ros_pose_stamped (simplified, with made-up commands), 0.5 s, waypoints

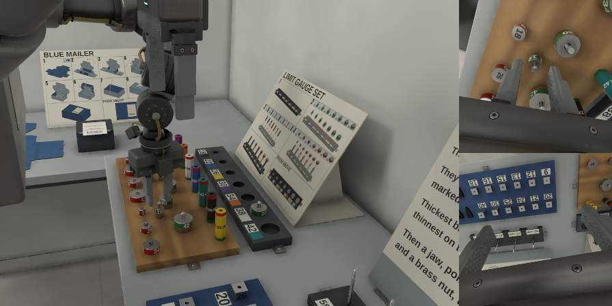R 311 -155 386, 0 0 -100, 0 100 0, 110. L 368 164 51, 0 0 -100, 99 17 0, 32. Base. Camera 172 -652 540, 37 83 -41, 92 -40 3
right_pose: {position: {x: 0.3113, y: -0.1548, z: 0.3858}, orientation: {x: 0.000, y: -1.000, z: 0.000, w: 0.000}}
right_gripper: {position: 0.1100}
left_pose: {position: {x: 0.3685, y: 0.1637, z: 0.0511}, orientation: {x: 0.644, y: 0.765, z: 0.000, w: 0.001}}
left_gripper: {position: 0.0322}
base: {forward: 0.0000, left: 0.0000, turn_left: 0.000}

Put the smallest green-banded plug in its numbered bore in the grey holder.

right_pose: {position: {x: 0.3115, y: -0.1545, z: 0.3859}, orientation: {x: 0.000, y: -1.000, z: 0.000, w: 0.000}}
left_pose: {position: {x: 0.3686, y: 0.1633, z: 0.0273}, orientation: {x: 0.644, y: 0.765, z: 0.000, w: 0.001}}
